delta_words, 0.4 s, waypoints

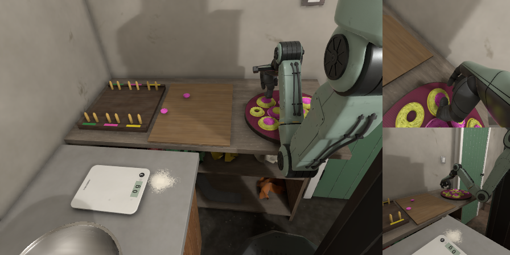R 268 575 854, 1 100 0, 1 0 100, 21, tips 22 28 129, 23 84 130, 8 52 90, -13 48 79. Base. Camera 642, -5 66 75, 100 8 0

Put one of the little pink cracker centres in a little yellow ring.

R left 158 away 34 tipaway 0t500499500i500500500m500500500r500500500 B500500500
